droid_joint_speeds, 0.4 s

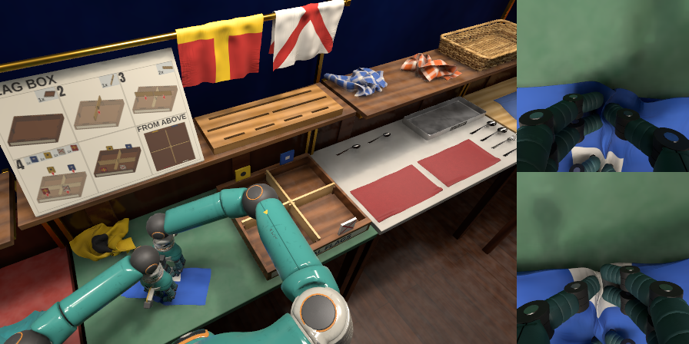R joints 100 34 -94 81 94 -67 -168, 501 -27 798, -2 3 -100, -58 -82 -1, 0, tips 0 -10 145, 12 5 146, -12 6 147. L joints 74 31 -61 100 62 -94 -47, 434 21 799, 5 -3 -100, 57 82 1, 0, tips 0 9 146, 12 -7 146, -12 -6 147. Torso joints 451. Base. Camera -85 -11 1795, 61 -35 -71, -48 -88 2

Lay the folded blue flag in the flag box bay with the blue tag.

[0.13, 0.11, 0.10, 0.17, 0.08, -0.15, 0.10, 1.00, 0.000, 0.000, 0.000, 0.000, 0.000, 0.000, 0.000, 0.000, 0.000, 0.12, 0.04, 0.11, 0.13, 0.17, -0.18, 0.09, 1.00, 0.000, 0.000, 0.000, 0.000, 0.000, 0.000, 0.000, 0.000, 0.000, 0.001, 0.000, 0.000, 0.000]
